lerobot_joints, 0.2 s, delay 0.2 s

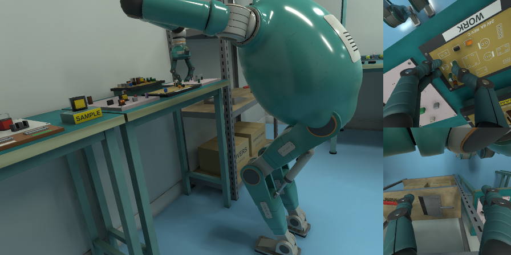R joints 53 110 40 135 -30 113 166, 220 -283 1036, 1 -1 -100, 0 100 -1, 126, tips 0 -75 146, 12 74 147, -12 74 147. L joints 131 74 -90 128 -77 79 141, 411 153 850, 1 0 -100, 49 87 1, 18, tips 0 17 145, 12 -18 147, -12 -18 147. Torso joints 331. Base. Camera -321 1001 949, 62 -73 -29, -78 -61 -12
{"right_j1.pos": 52.6, "right_j2.pos": 109.7, "right_j3.pos": 40.4, "right_j4.pos": 135.4, "right_j5.pos": -30.4, "right_j6.pos": 112.6, "right_j7.pos": 166.5, "right_grip.pos": 100, "right_thumb_x.pos": 0.0, "right_thumb_y.pos": -74.9, "right_thumb_z.pos": 145.6, "right_index_x.pos": 11.5, "right_index_y.pos": 73.6, "right_index_z.pos": 146.7, "right_middle_x.pos": -11.5, "right_middle_y.pos": 73.6, "right_middle_z.pos": 146.7, "left_j1.pos": 131.5, "left_j2.pos": 74.4, "left_j3.pos": -89.7, "left_j4.pos": 128.3, "left_j5.pos": -76.8, "left_j6.pos": 79.4, "left_j7.pos": 141.1, "left_grip.pos": 14, "left_thumb_x.pos": 0.0, "left_thumb_y.pos": 16.9, "left_thumb_z.pos": 144.7, "left_index_x.pos": 11.5, "left_index_y.pos": -17.7, "left_index_z.pos": 146.7, "left_middle_x.pos": -11.5, "left_middle_y.pos": -18.0, "left_middle_z.pos": 146.9, "t1.pos": 330.7, "forward.pos": 0.0, "left.pos": 0.0, "turn_left.pos": 0.0}

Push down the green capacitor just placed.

{"right_j1.pos": 52.6, "right_j2.pos": 109.8, "right_j3.pos": 40.3, "right_j4.pos": 135.3, "right_j5.pos": -30.4, "right_j6.pos": 112.5, "right_j7.pos": 166.4, "right_grip.pos": 100, "right_thumb_x.pos": 0.0, "right_thumb_y.pos": -74.9, "right_thumb_z.pos": 145.6, "right_index_x.pos": 11.5, "right_index_y.pos": 73.6, "right_index_z.pos": 146.8, "right_middle_x.pos": -11.5, "right_middle_y.pos": 73.6, "right_middle_z.pos": 146.8, "left_j1.pos": 131.4, "left_j2.pos": 74.8, "left_j3.pos": -89.6, "left_j4.pos": 128.2, "left_j5.pos": -76.5, "left_j6.pos": 79.6, "left_j7.pos": 140.6, "left_grip.pos": 13, "left_thumb_x.pos": 0.0, "left_thumb_y.pos": 15.9, "left_thumb_z.pos": 145.0, "left_index_x.pos": 11.5, "left_index_y.pos": -14.7, "left_index_z.pos": 145.7, "left_middle_x.pos": -11.5, "left_middle_y.pos": -14.0, "left_middle_z.pos": 145.9, "t1.pos": 330.5, "forward.pos": 0.1, "left.pos": -0.1, "turn_left.pos": 0.0}
